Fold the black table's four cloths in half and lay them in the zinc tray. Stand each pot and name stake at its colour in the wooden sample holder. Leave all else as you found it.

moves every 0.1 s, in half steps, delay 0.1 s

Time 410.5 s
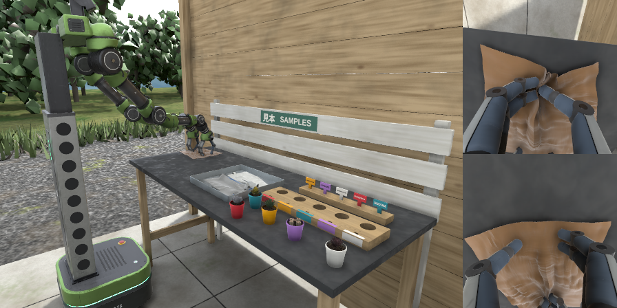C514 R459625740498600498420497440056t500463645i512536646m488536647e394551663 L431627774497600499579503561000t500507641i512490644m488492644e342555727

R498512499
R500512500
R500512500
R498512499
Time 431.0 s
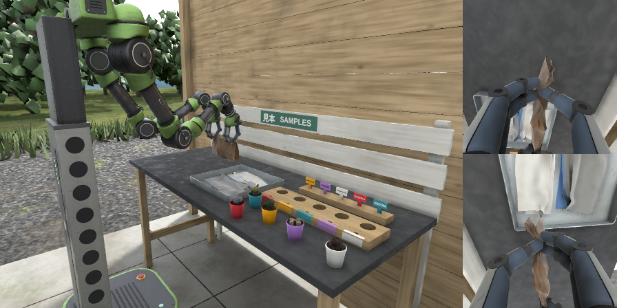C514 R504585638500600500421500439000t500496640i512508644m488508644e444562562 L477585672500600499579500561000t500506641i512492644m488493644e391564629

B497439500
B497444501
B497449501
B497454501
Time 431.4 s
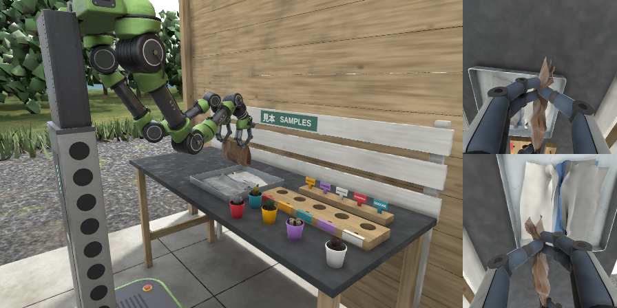C514 R519585616500600501421500439000t500496640i512508644m488508644e459562540 L492585650500600499579500562000t500506641i512492644m488493644e406564607

B498460500
B498466500
B499472500
B499479500
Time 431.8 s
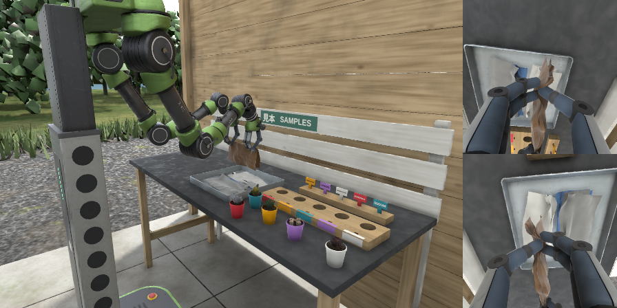C514 R528585601500600501421500439000t500496640i512508644m488508644e468562525 L501585636500600499579500562000t500506641i512492644m488493644e415564592

B499486500
hold
hold
hold
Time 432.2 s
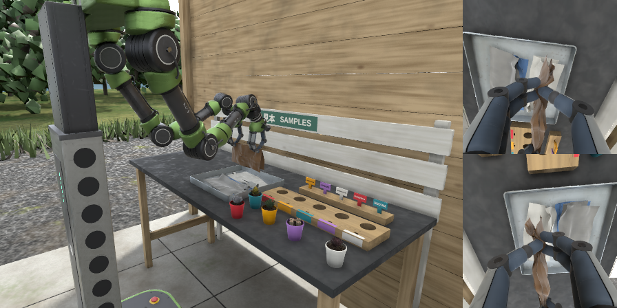C514 R532585596499600501421500439000t500496640i512508644m488508644e472562520 L505585630500600499579500562000t500506641i512492644m488493644e419564587

hold
hold
hold
hold
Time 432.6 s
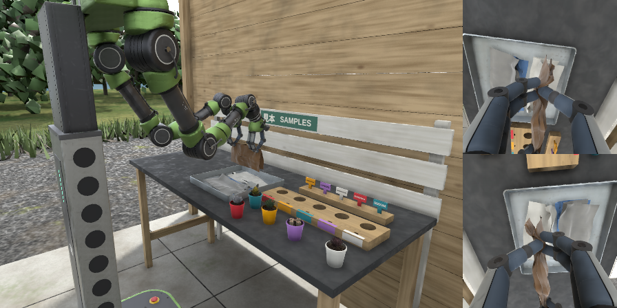C514 R531585597500600500421500439000t500496640i512508644m488508644e472562520 L504585632500600499579500562000t500506641i512492644m488493644e419564587

hold
hold
hold
R509500505503500497500 L509500505503500497500
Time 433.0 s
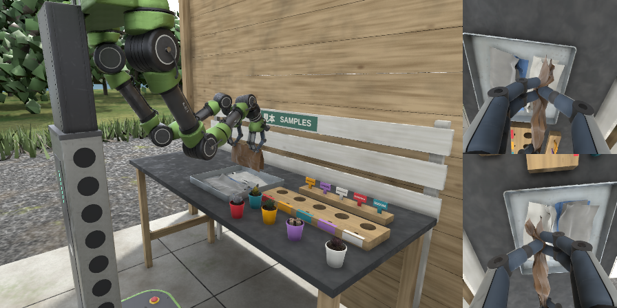C514 R532585596500600500421500439000t500496640i512508644m488508644e472562520 L505585631500600499579500562000t500506641i512492644m488493644e419564587

R520502509505500493500 L520502509505500493500
R533504516508500490500 L533504516508500490500
R538504519508500488500 L538506518508500488500
R541506521511500487500 L543506521511500487500
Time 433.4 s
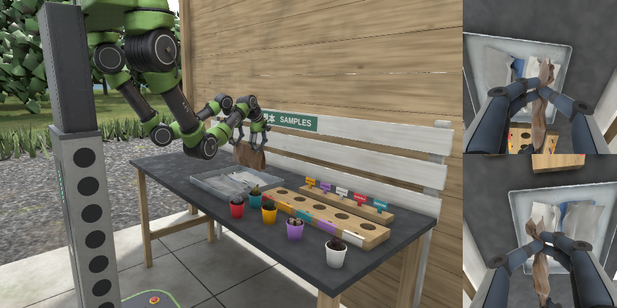C514 R535586598503600502421503439000t500496640i512508644m488508644e472562520 L507586633503600501579497562000t500506641i512492644m488493644e419564587

R545506524512502485500 L545506522512502485500
R546506525512502483500 L546504525514502484500
R548506525512502483500 L548506525514502484500
R548508525512500483500 L550508526514500484500
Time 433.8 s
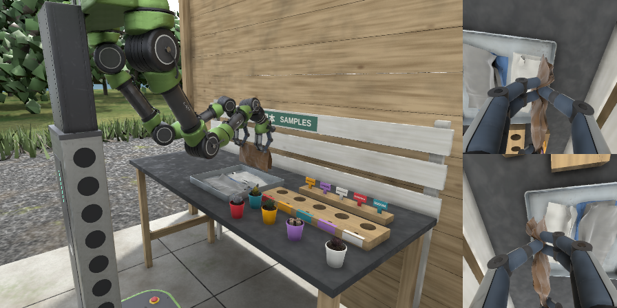C514 R542587603511599508421514440000t500496640i512508644m488508644e474561521 L516587637511599508578487560000t500506641i512492644m488493644e421563588

R550508526512500483500 L550508526512500483500
R550508526512500483500 L550506526512500483500
R548506525512500483500 L548506525512500483500
R545506524512500485500 L545506524512500485500
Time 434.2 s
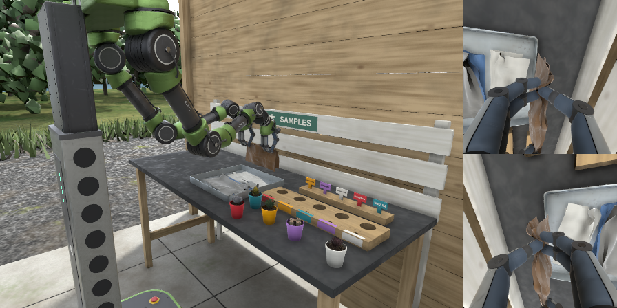C514 R551588607520597515423525441000t500496640i512508644m488508644e476560522 L525588642520597515577475559000t500506641i512492644m488493644e424561588

R541506521512500485500 L541506523512502485500
R536504519511500487500 L538504519511502487500
R531504515508500488500 L533504516508500488500
R520500509 L520502509
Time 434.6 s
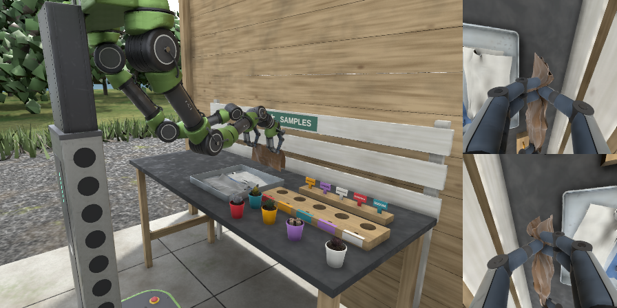C514 R559590612528594521426535443000t500496640i512508644m488508644e477559523 L533590646528594521575465556000t500506641i512492644m488493644e426559589

R509500505503500497500 L509500503504500495500
R502498501
hold
hold
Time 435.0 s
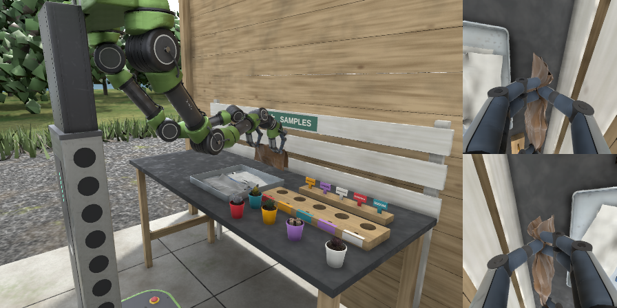C514 R562590613531592523427539444000t500496640i512508644m488508644e478558523 L536590648531592524573461556000t500506641i512492644m488493644e427559590

hold
hold
hold
hold
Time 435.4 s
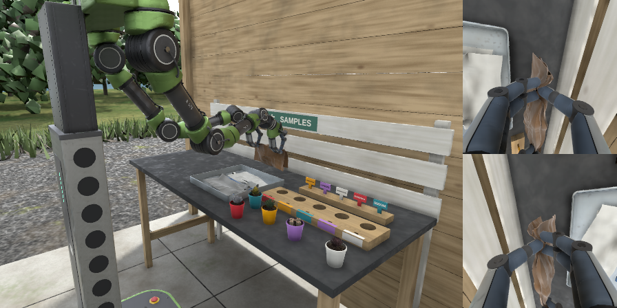C514 R562590613531592523427539444000t500496640i512508644m488508644e478558523 L536590648531592524573461555000t500506641i512492644m488493644e427559590

R498504499 L498504499
R498512499 L498510499
R498518499 L498516499
R499520497 L498520499
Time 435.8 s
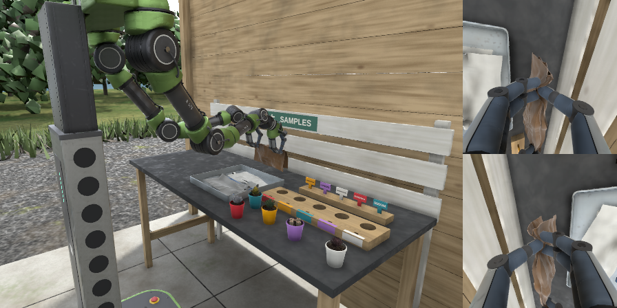C514 R562591613531592523427539444000t500496640i512508644m488508644e478558523 L536591648531592524573461555000t500506641i512492644m488493644e427559590

R499520497 L498522499
R499520497 L496522499
R499522497 L499522497
R498522499501502498500 L499524497
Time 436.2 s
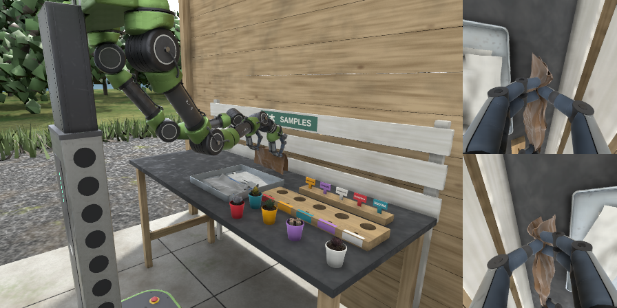C514 R562595613531592523427539444000t500496640i512508644m488508644e478558523 L536595648531592524573461555000t500506641i512492644m488493644e426559589

R498526499 L499526497
R498526499 L496526499
R499526497 L496526499
R495524496 L495524496
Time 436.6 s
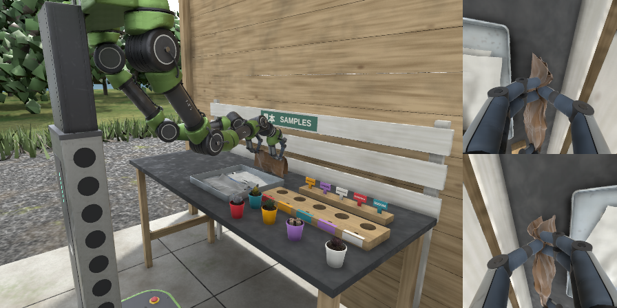C514 R562599613532592523426539445000t500496640i512508644m488508644e478559523 L536599648531592524573461555000t500506641i512492644m488493644e426559589

R489518490 L488516492
R480510485 L480510485
R475506481 L475504481
R472504477501500498500 L473502480
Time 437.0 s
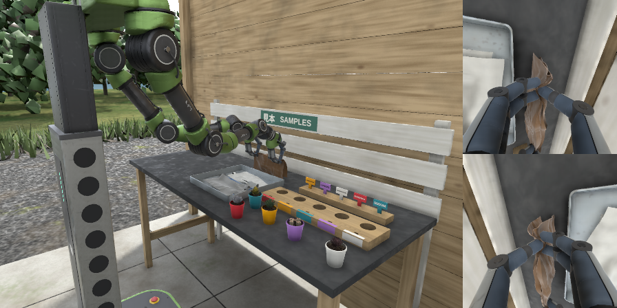C514 R561603612532592523426539445000t500496640i512508644m488508644e476560521 L534603647531592524573461555000t500506641i512492644m488493644e424561588

R474502478 L471504479501500498500
R472504477503500499500 L471504479
R473504480 L472504477
R471506479 L472504477
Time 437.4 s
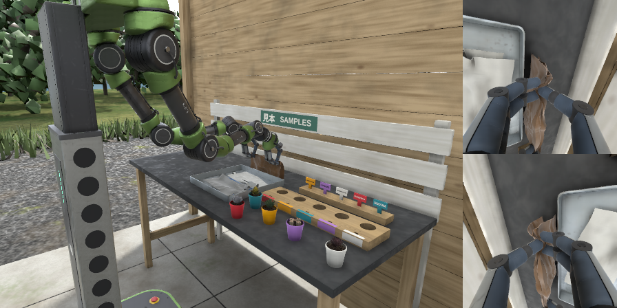C514 R557604609532592524427540445000t500496640i512508644m488508644e473563517 L530604643532592524573460555000t500506641i512492644m488493644e419564586

R471506479501500498500 L472506477503500499500
R472508477 L471510479
R472510477501500496500 L473510480503500497500
R471510479503500497500 L471512479501500496500
